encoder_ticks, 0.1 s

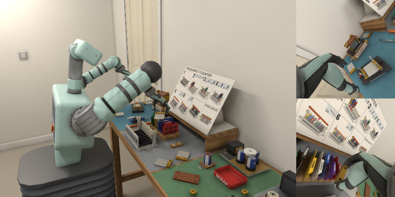R joints 130 30 -103 98 -122 101 -86, 496 2 163, -1 0 -100, 83 -56 -1, 51, tips 13 7 105, 17 70 105, 3 70 105. L joints 27 83 10 85 114 -94 21, 504 527 193, 0 0 -100, -99 16 0, 66, tips 13 0 105, 18 -79 105, 3 -79 105. Torso joints 210. Base. Camera -40 -1045 658, 38 86 -33, 91 -41 -2
3530,2389,873,3159,664,3193,1064,51,13,7,105,17,70,105,3,70,105,2358,2994,2158,3015,3343,980,2285,66,13,0,105,18,-79,105,3,-79,105,210,0,0,2048

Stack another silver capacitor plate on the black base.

3530,2391,872,3160,664,3192,1064,36,14,27,102,17,56,103,4,63,104,2359,2994,2157,3017,3342,980,2287,66,13,0,105,18,-79,105,3,-79,105,210,-12,62,2047
